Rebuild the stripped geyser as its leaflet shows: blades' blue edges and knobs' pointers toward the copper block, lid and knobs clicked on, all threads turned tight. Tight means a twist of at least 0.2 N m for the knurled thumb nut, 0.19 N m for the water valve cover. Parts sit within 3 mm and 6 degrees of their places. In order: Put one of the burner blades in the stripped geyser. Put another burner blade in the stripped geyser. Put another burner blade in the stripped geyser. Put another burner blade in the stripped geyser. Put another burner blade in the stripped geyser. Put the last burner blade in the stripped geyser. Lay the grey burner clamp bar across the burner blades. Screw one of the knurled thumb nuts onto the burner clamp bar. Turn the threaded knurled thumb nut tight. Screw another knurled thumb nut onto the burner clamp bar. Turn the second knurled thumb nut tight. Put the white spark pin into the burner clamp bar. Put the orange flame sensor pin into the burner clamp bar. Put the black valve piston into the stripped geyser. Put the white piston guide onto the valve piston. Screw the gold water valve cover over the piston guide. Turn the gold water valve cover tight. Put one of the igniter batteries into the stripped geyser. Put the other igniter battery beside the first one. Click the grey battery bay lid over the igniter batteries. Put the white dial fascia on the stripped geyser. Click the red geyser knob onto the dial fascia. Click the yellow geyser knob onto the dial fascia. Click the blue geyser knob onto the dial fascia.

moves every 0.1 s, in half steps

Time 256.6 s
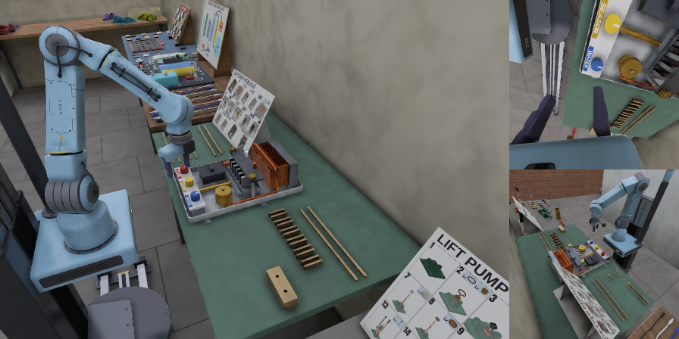C535 R440645467500600500561500579060e371550474

R497494499
hold
hold
hold
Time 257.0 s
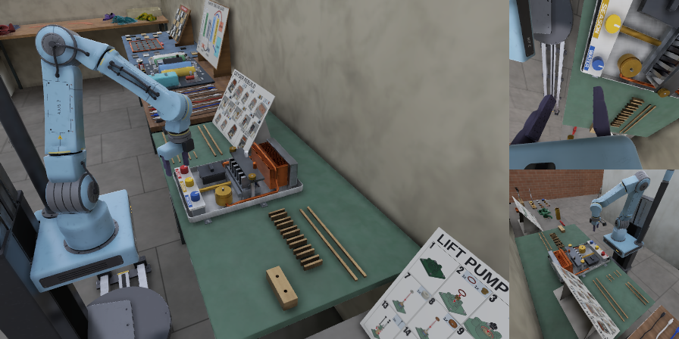C535 R440644467499600500561500579060e371550474

hold
hold
hold
hold
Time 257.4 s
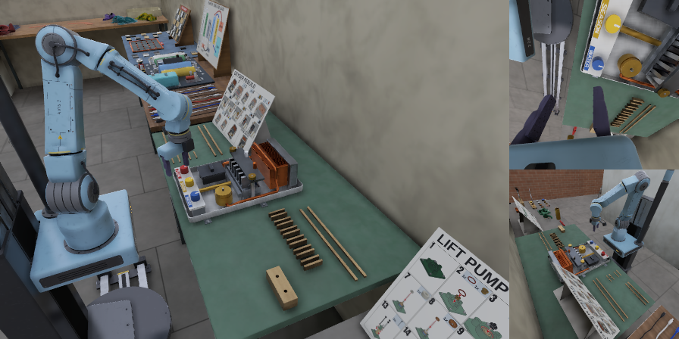C535 R440644467499600500561500579060e371550474

done
